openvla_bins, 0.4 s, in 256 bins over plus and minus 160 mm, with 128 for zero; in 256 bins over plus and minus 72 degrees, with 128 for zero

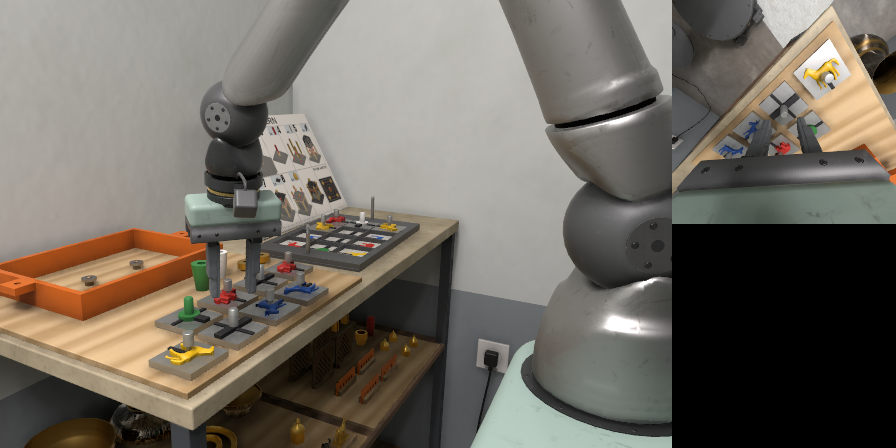R -134 79 705, -8 92 37, -92 8 -39, 36. Base. Camera 328, 1 -97 -24

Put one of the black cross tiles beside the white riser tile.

127 148 132 128 128 128 84 128 128 128
